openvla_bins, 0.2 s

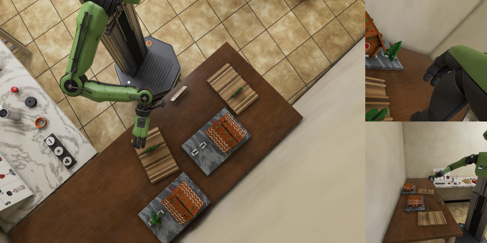R -183 81 1191, -16 51 84, -9 84 -53, 58, tips 15 10 125, 21 83 125, 4 83 125, -12 84 122. Base. Camera 1397, 0 -16 -99

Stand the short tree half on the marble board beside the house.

129 129 131 126 152 144 154 128 128 128 128 128 128 128 128 128 128 128 128 128 128 128
